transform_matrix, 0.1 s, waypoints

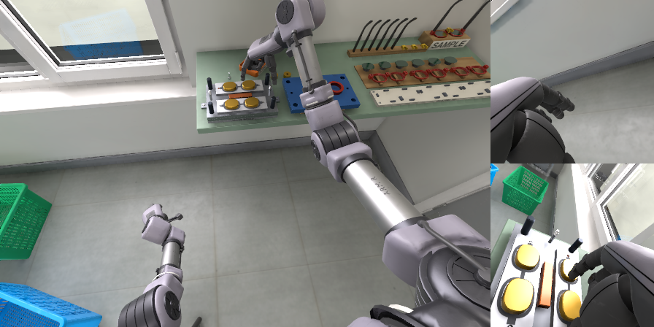R 639 -437 922, 0 0 -100, 82 58 0, 61, tips 15 -5 125, 25 97 126, 5 44 74, -11 40 66, -27 38 59. L 616 79 479, 0 0 -100, -100 0 0, 96, tips 15 12 123, 26 -105 124, 5 -106 125, -16 -106 122, -40 -102 103. Base. Camera 212 -41 1384, 38 -31 -87, -62 -78 0
right matrix: -0.579 0.815 -0.001 0.639 0.815 0.579 -0.002 -0.437 -0.001 -0.002 -1.000 0.922; gripper: 0.061; thumb: 0.015 -0.005 0.125; index: 0.025 0.097 0.126; middle: 0.005 0.044 0.074; ring: -0.011 0.040 0.066; little: -0.027 0.038 0.059
left matrix: 0.000 -1.000 0.000 0.616 -1.000 0.000 0.000 0.079 0.000 0.000 -1.000 0.479; gripper: 0.096; thumb: 0.015 0.012 0.123; index: 0.026 -0.105 0.124; middle: 0.005 -0.106 0.125; ring: -0.016 -0.106 0.122; little: -0.040 -0.102 0.103
base: 0.000 0.000 0.000

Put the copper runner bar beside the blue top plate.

right matrix: -0.737 0.676 -0.004 0.662 0.676 0.737 -0.001 -0.399 0.003 -0.003 -1.000 0.904; gripper: 0.062; thumb: 0.015 -0.006 0.124; index: 0.025 0.098 0.126; ring: -0.012 0.040 0.066; little: -0.028 0.037 0.058
left matrix: 0.000 -1.000 0.000 0.617 -1.000 0.000 -0.001 0.080 0.001 0.000 -1.000 0.479
base: 0.000 0.000 -0.001
